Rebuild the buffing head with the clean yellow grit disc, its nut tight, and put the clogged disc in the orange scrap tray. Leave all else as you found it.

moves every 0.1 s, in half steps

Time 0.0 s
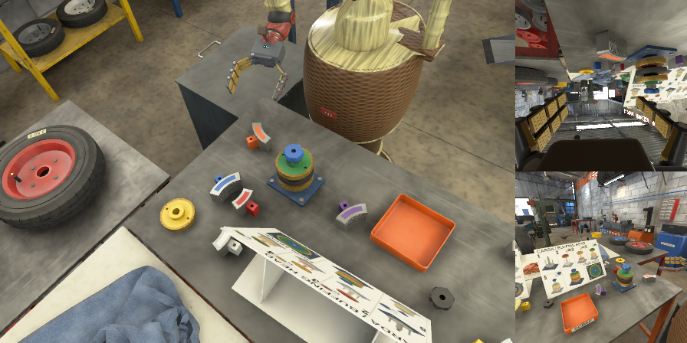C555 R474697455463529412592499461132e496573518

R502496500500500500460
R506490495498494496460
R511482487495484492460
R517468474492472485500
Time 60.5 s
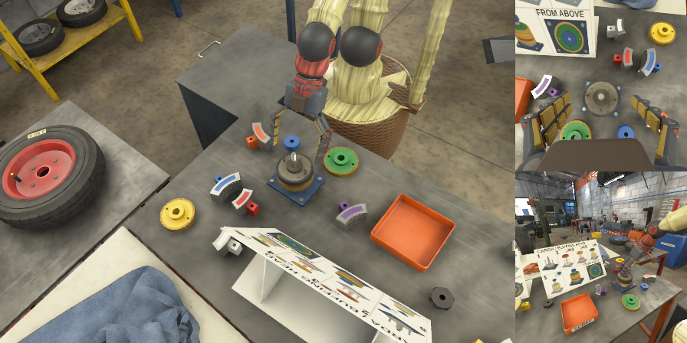C555 R502700404479591464414500550119e564592511

R496524496
R491542493
R491552491
R493546493
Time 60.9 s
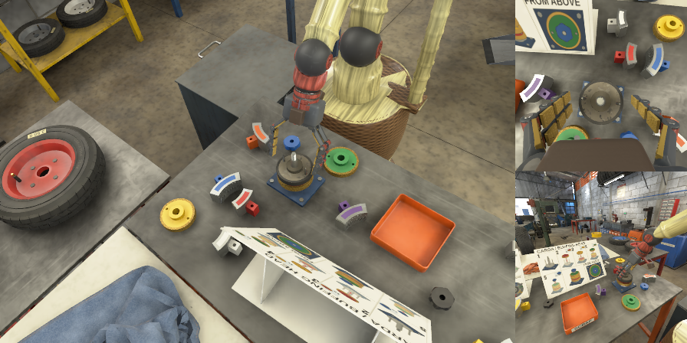C555 R501709402479591464414500551119e560592505

R495530494498500500471
R498516498
R498508502
R500502502
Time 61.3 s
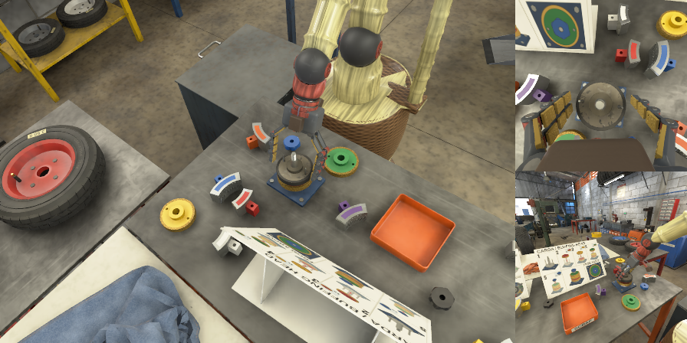C555 R500714401479591464414500551117e558592502

hold
hold
hold
hold
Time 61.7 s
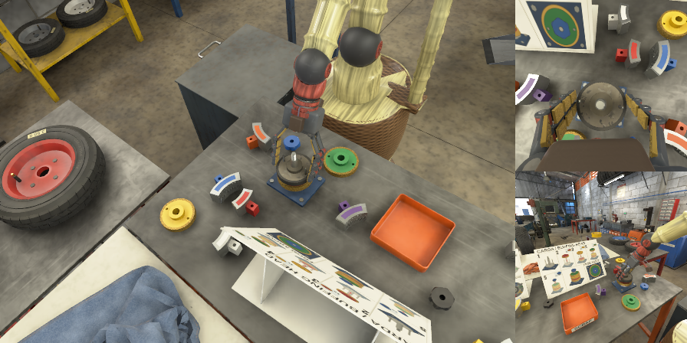C555 R500714401479591464414500551100e558592501

hold
R498484502
R498468502
R500442502
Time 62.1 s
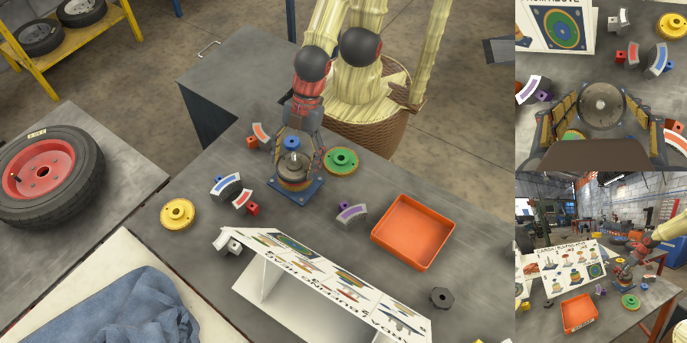C555 R500711401479591464414500551099e559592503

R500420504
R500406504
R500402504
R504406500
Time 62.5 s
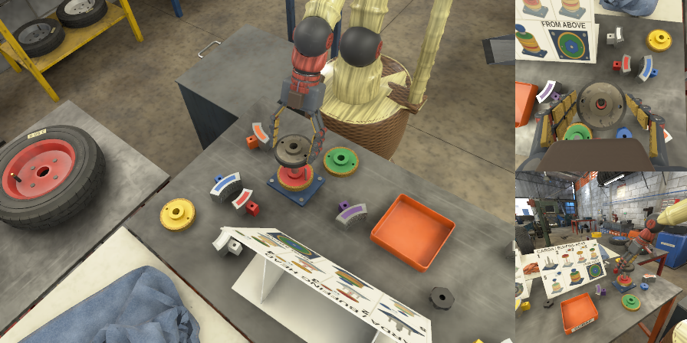C555 R501694401479591464414500550099e563591510

R513414491
R539442472500492500500
R566470455500482500500
R583492445500478500500
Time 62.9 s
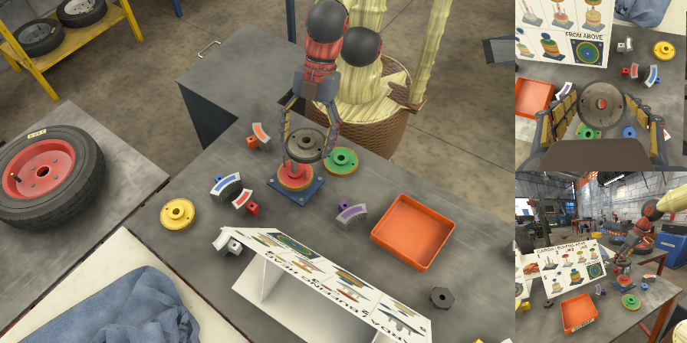C555 R508683395480591463411499545099e563590512

R588498442498476498500
R590502442498476498500
R590502442498478498500
R590504442498478498500
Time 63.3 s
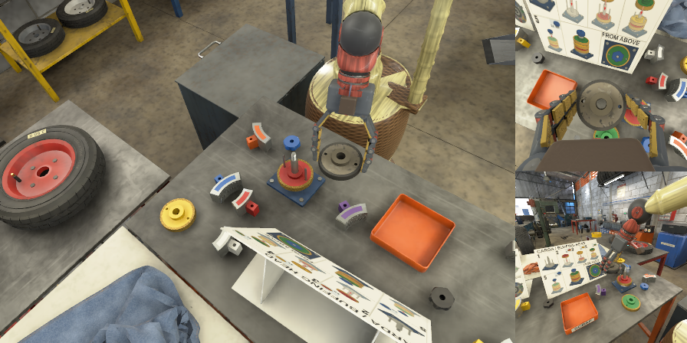C555 R527684382486591461405499531099e560590507

R590504442498478498500
R588504442500476498500
R588502442500476498500
R588504442498476496500
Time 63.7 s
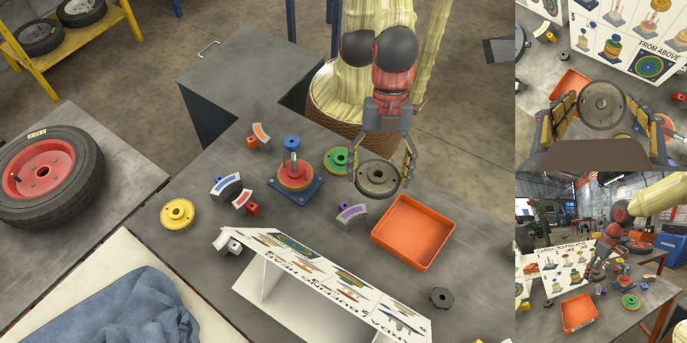C555 R549686368494591459401499513099e558590497

R588508442498476496500
R583520447498476498500
R573538452498478498500
R556564464498486498500
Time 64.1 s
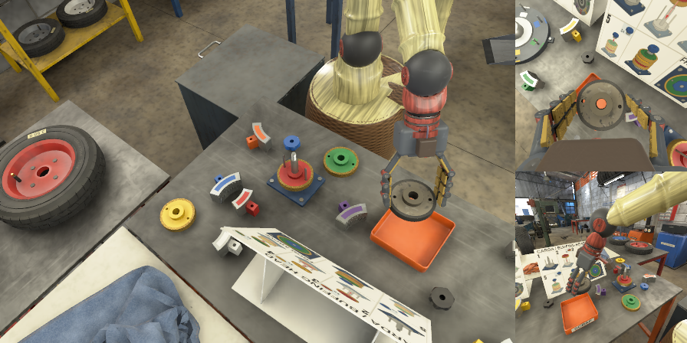C555 R565693356501591459400500497099e559591485

R538580476498494498500
R519580490
R508568499
R500548502
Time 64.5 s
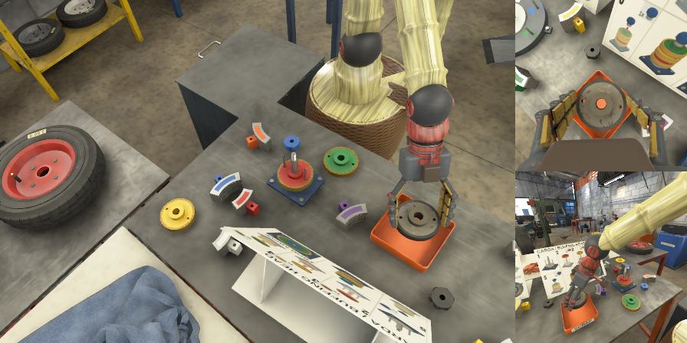C555 R569710354502591458400500495099e561595475

R498530504
R498514504
R500504502
R500498502
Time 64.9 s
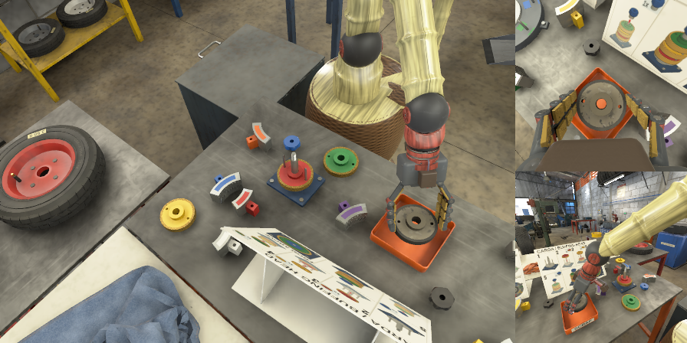C555 R569714354502591458400500495099e561596473

hold
hold
hold
R499502506
R499514508
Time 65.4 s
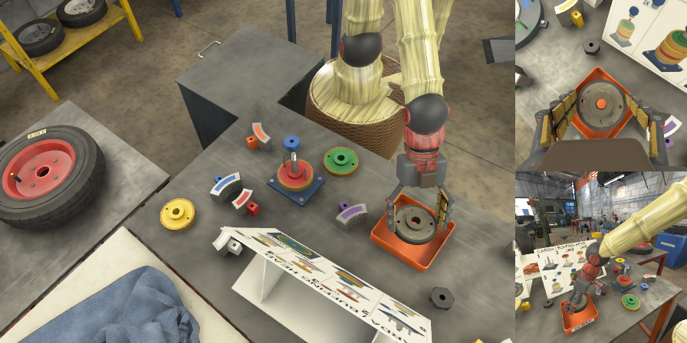C555 R569714354502591458400500495099e561596472

R501530510
R501540508
R501544506
R498538504
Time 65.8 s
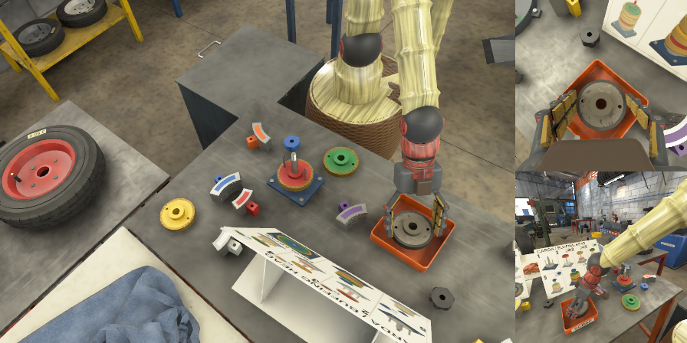C555 R569723355502591458400500496099e561598469

R498526504
R500516504
R500506504
R500502502
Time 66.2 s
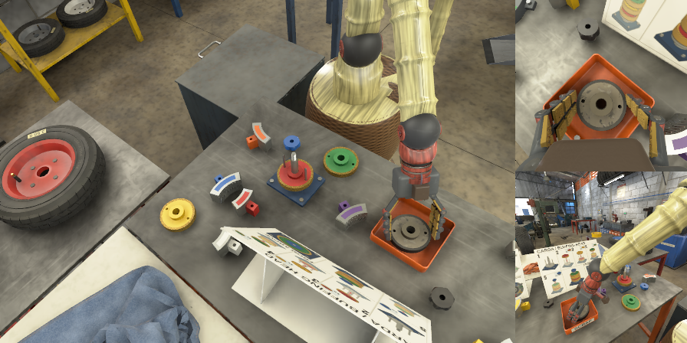C555 R569729355502591458400500496099e561599466

hold
hold
R498498502500500500510
R498498502500500500508
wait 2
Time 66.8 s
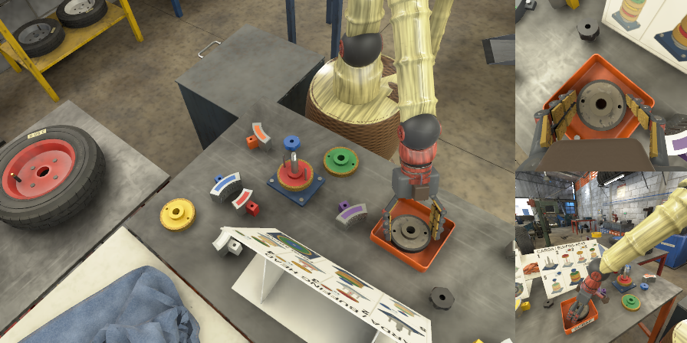C555 R569729355502591458400500496103e561600466

hold
hold
hold
hold
R500482504
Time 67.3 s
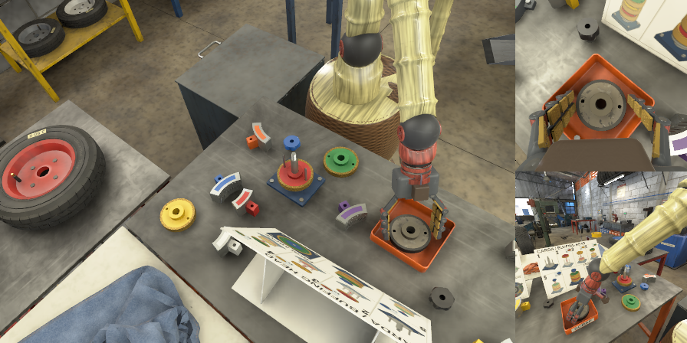C555 R569729355502591458400500496107e561600466

R500466504
R500438504
R498418504500502500500
R490402505500506500500
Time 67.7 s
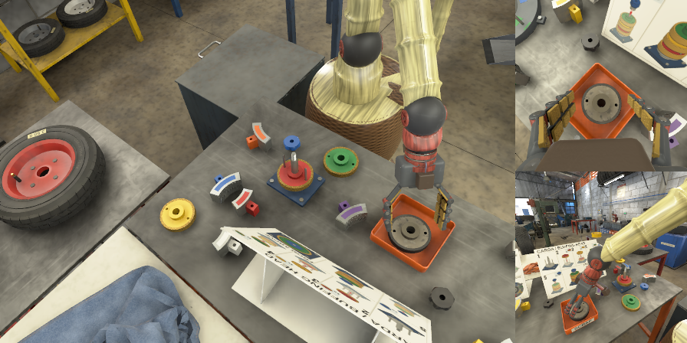C555 R569715355501591458400500497107e561596472

R479396506498508500500
R461400510498510500500
R443408514500510500511
R423428516500512502500
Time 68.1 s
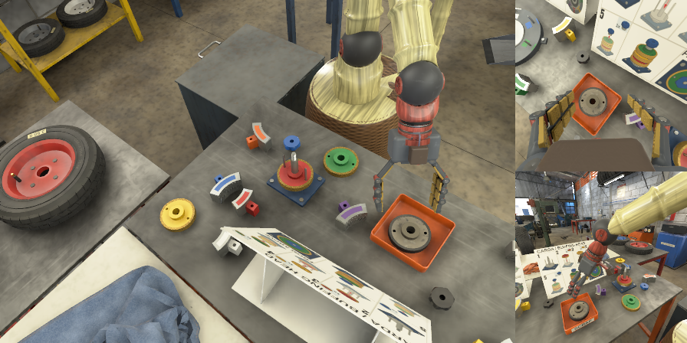C555 R559695357499590457400500503108e559592483

R408446520500516502500
R398468523498516500500
R394482525498514500500
R392492526500514502500
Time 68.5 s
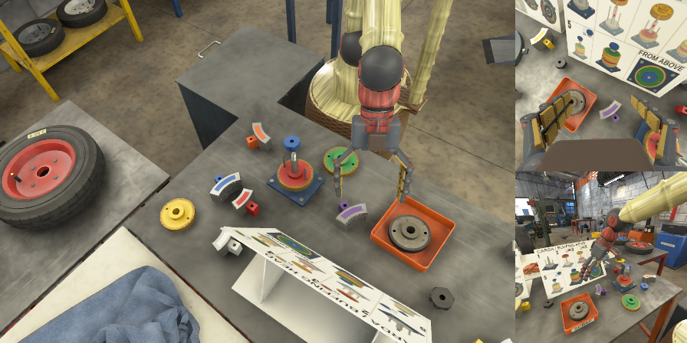C555 R538689362495590456401501514118e557591489

R392496524500512504500
R392498524498512504500
R392498526498512502500
R392496526500510502500
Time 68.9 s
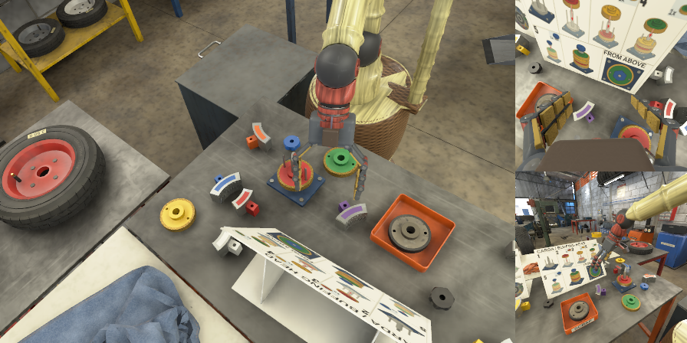C555 R515689366491589456402500521118e555591490

R392498526500510502500
R392498526498512502500
R392500526498512502500
R392498526500510504500
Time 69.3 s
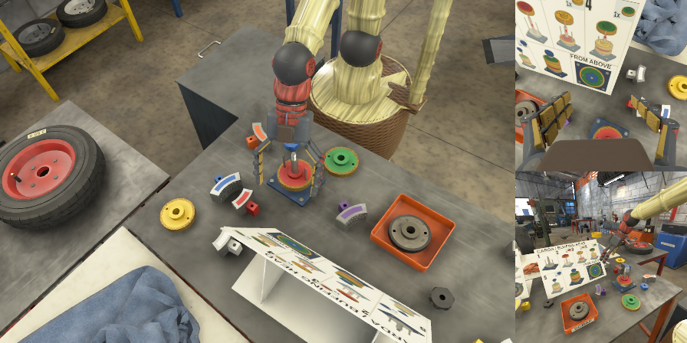C555 R493689371488589456404501528118e551591488

R390498524500510504500
R392498526498512502500
R392498526498512502500
R392498526500512502500
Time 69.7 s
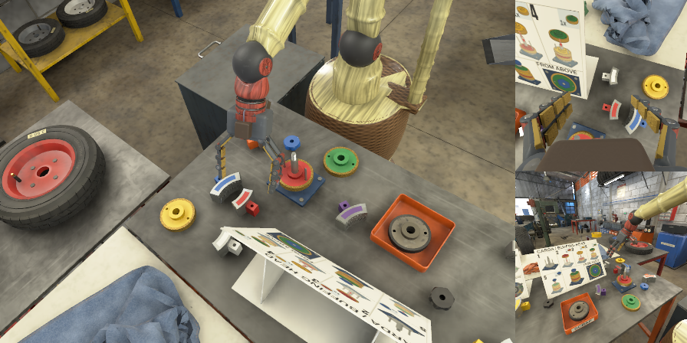C555 R470689376484589457406500535119e544593484

R392498526500512502500
R392500526498510502500
R392498526498510502500
R392498526500512502500
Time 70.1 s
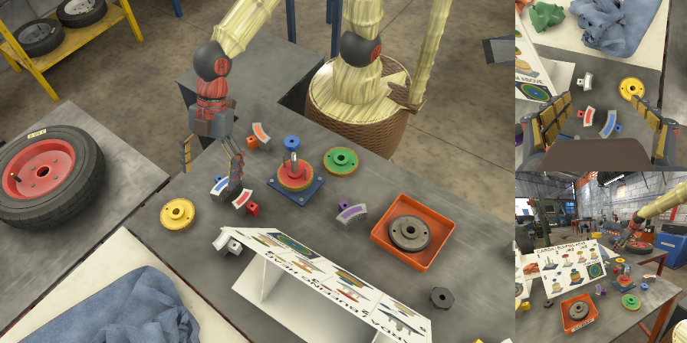C555 R450689380482589457409501541118e535595479

R394500524498512504500
R396512521498514504500
R404530520498516502500
R421556513498514502500
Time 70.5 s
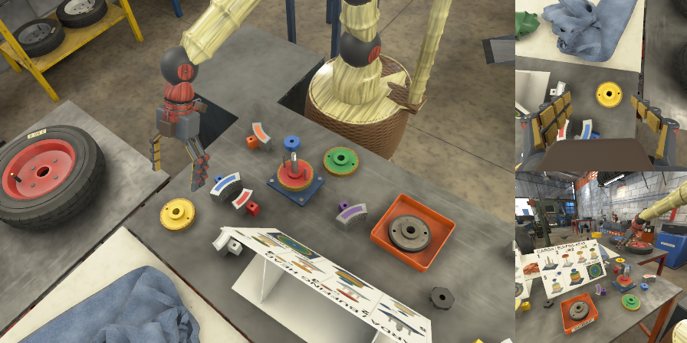C555 R428693384477588459413501550118e523599474

R442578504498510502500
R466584500498508502500
R485576496498508502500
R498554496
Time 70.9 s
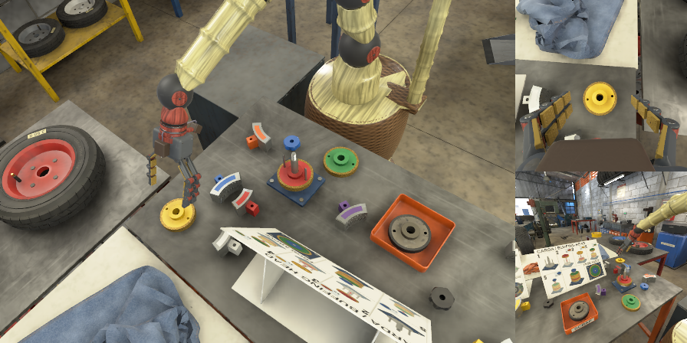C555 R418711384474588460417501555118e514606470

R502534498500502502500
R502518500
R502510500
R502502500
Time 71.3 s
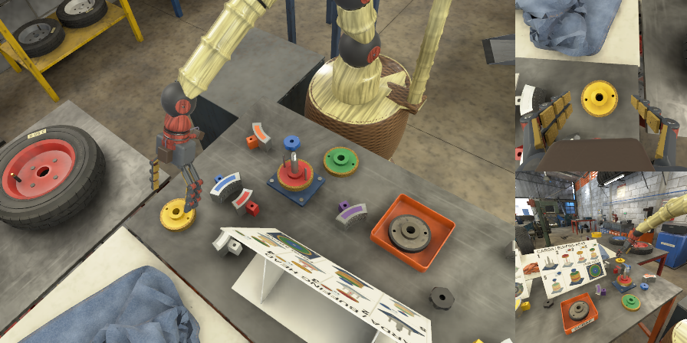C555 R418715384473588460417500556119e513607468

R502500500
hold
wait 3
R504496500
hold
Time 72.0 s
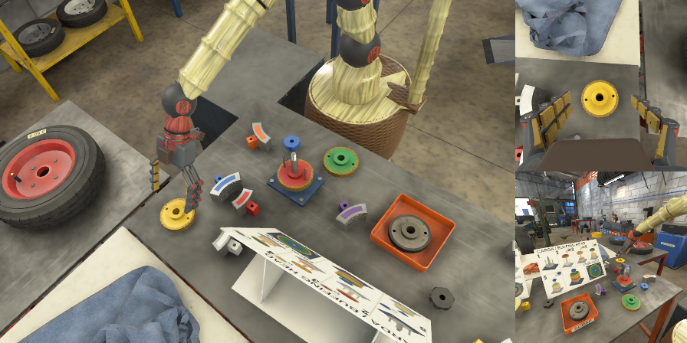C555 R418715384473588460417500556118e513607468

hold
hold
R502508498
R501522492
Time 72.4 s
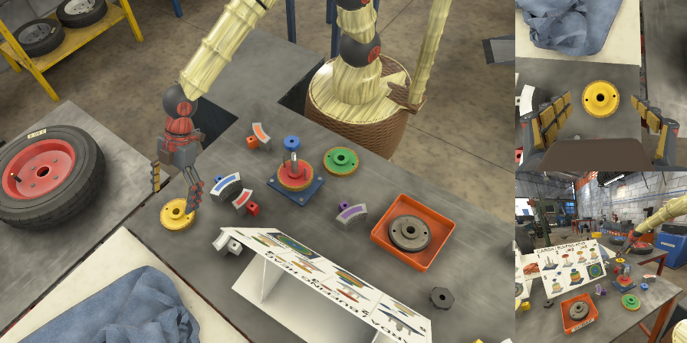C555 R419717383473588460417500556119e513608468

R498542486500498500500
R496550484
R497546488
R497530492498500502471
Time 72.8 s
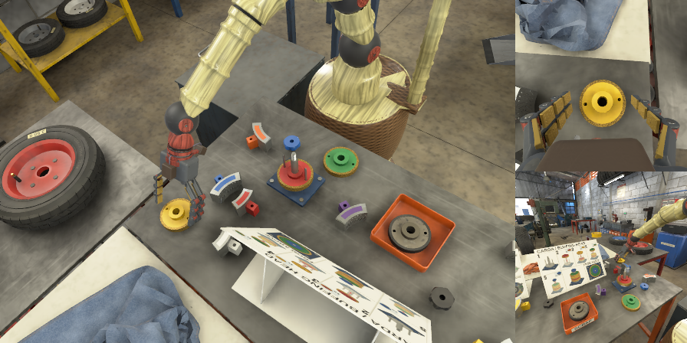C555 R418726380474588460416500555118e508612463

R498514498
R500506500
hold
hold
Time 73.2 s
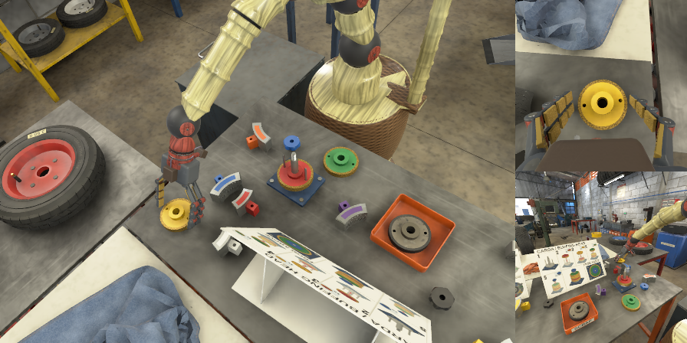C555 R417729379473587459417500555110e507613463

hold
hold
hold
hold
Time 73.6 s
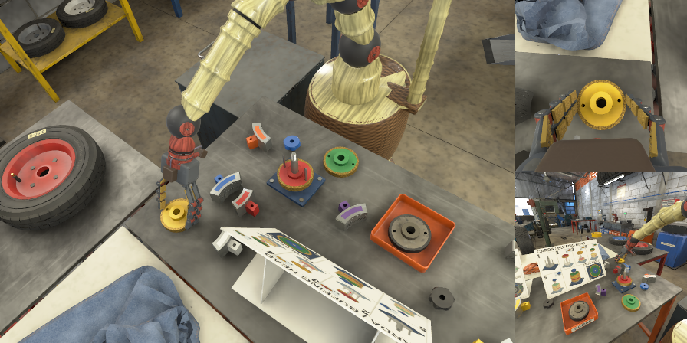C555 R417729379473587459417500555100e507613463

R502486502
R502470502
R500438500500502500500
R500412502500504500500
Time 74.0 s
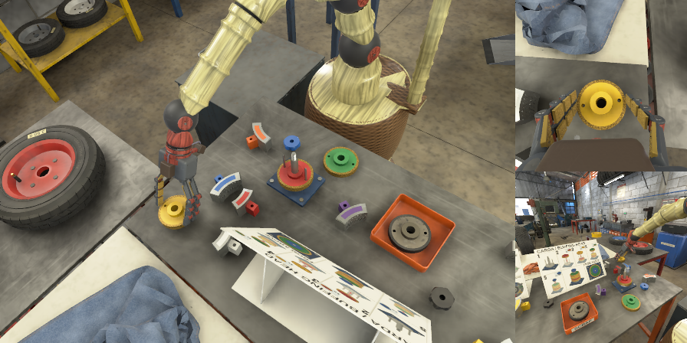C555 R417721379473588460417500556100e509611464

R504392504500504500500
R511388505500504500500
R521390506500506500500
R535396508500506500500
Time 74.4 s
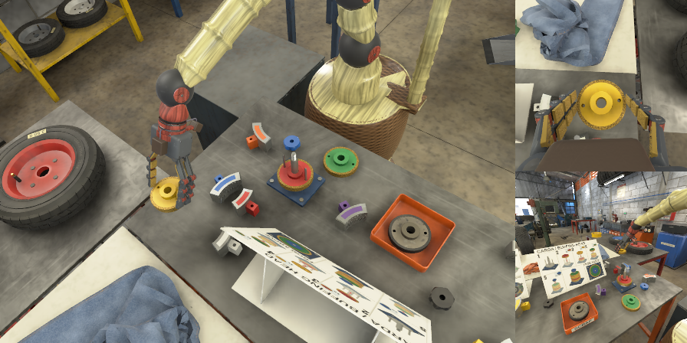C555 R419702380472588461419500558099e517604469

R556406514500506500500
R572420518500508500500
R587440523500508500500
R597458524500508500500
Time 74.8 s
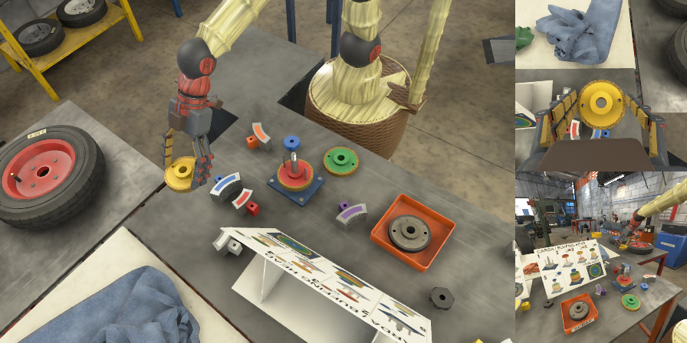C555 R433686384469587462422500563099e531596477

R602474527500506498500
R603484527500506498500
R603492527500504498500
R605494527500504498500
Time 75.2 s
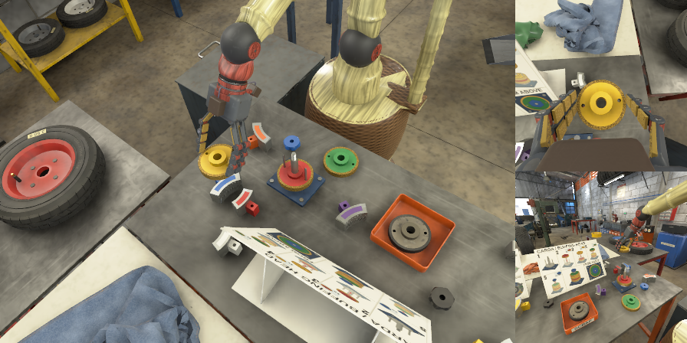C555 R458683390467587464425499567099e546592488

R605494527500504498500
R606492529502506498500
R606494529502506498500
R605494527500504498500
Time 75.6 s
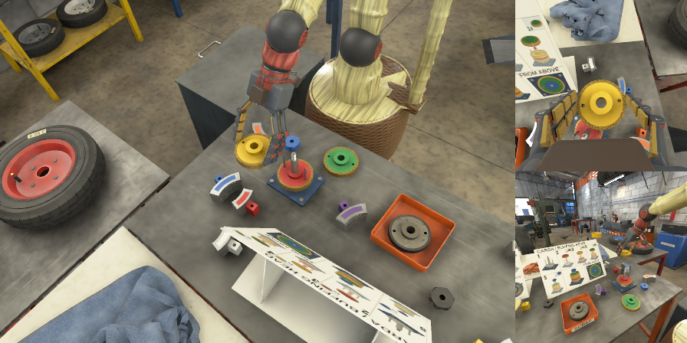C555 R480682395465587466429499570099e558590501

R603496527500504496500
R600498527500504496500
R583514523
R560532516500502498500
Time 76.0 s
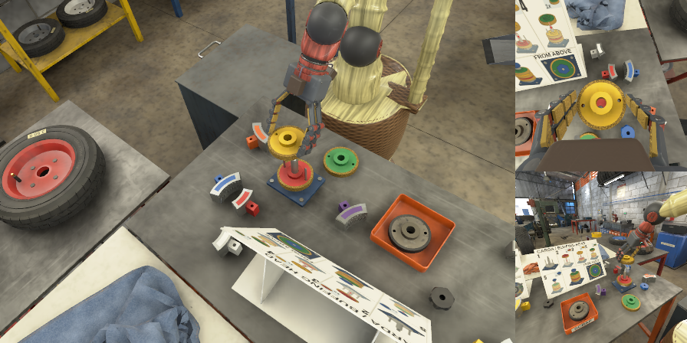C555 R499684400464587466431500572099e564591514

R531536509
R511528505
R500516504
R500508504
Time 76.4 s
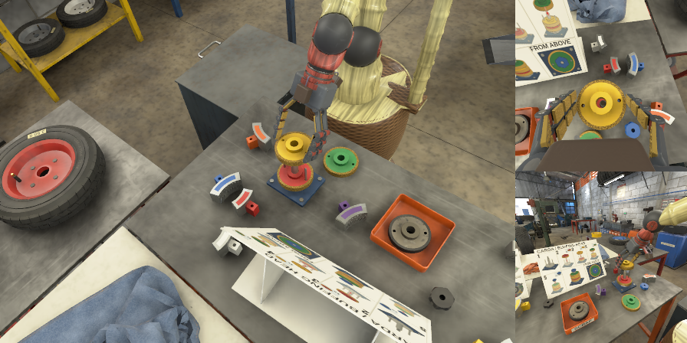C555 R501690401465587467431500572099e564592514

hold
hold
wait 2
R498496502
hold
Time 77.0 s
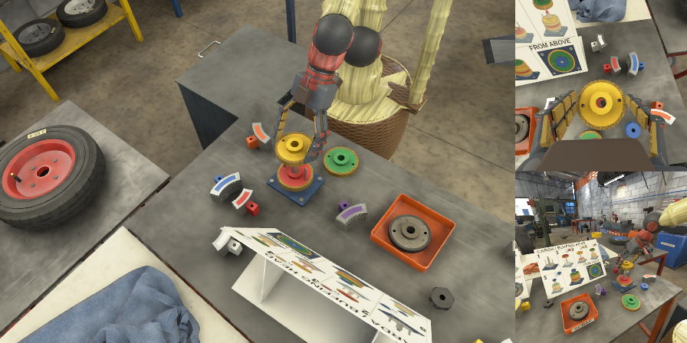C555 R502691401465588467431500572099e564592514

R498496504
hold
hold
hold
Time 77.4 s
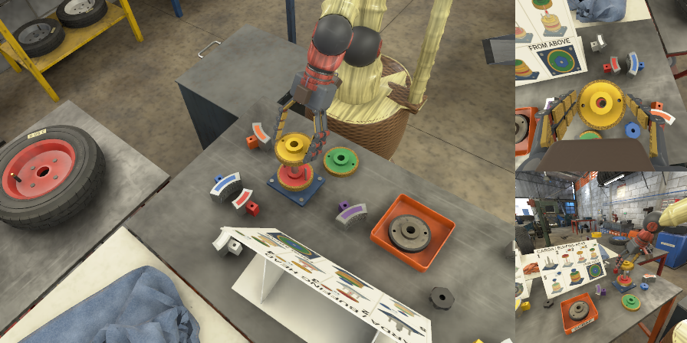C555 R501691401465588467431500572099e564592514

R498508504500502500500
R495522507
R495540507
R498548504
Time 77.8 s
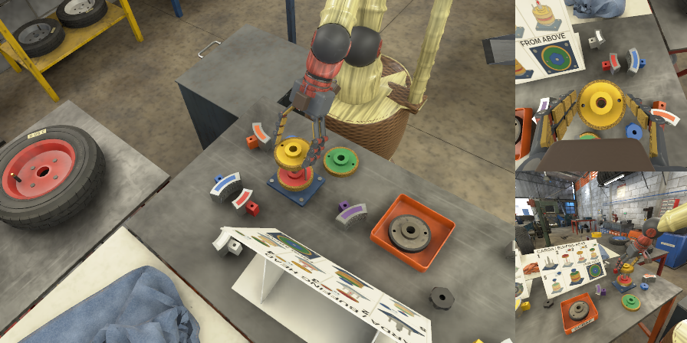C555 R500698401465588467432500573099e563592512

R500544504
R502534504
R500534504
R500538502
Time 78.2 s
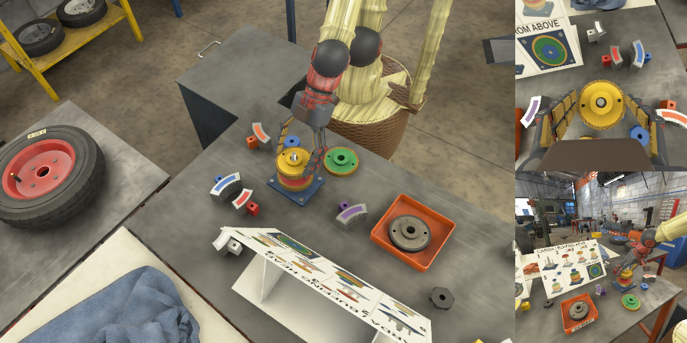C555 R501707401465588467432500573099e561593508

R500536502
R500526504
R500516504
R500506504
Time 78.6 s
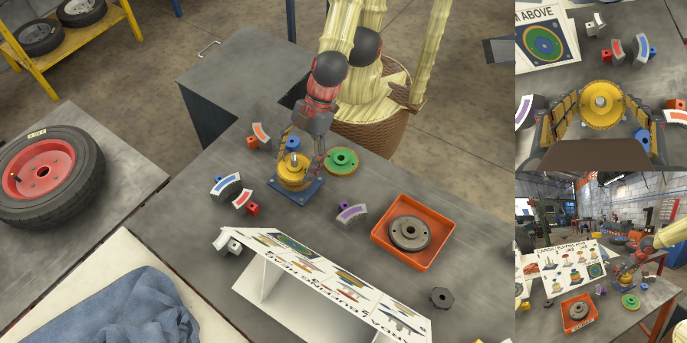C555 R500713401465587467432500573100e560594504

hold
R500498502
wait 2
R500498502500500500519
hold
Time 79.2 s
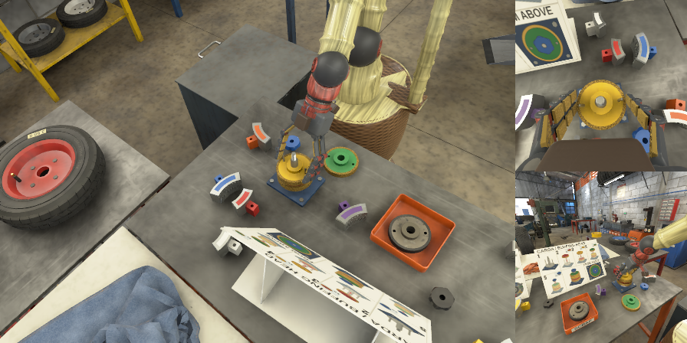C555 R500713401464588467432500573100e559594504

hold
hold
hold
hold
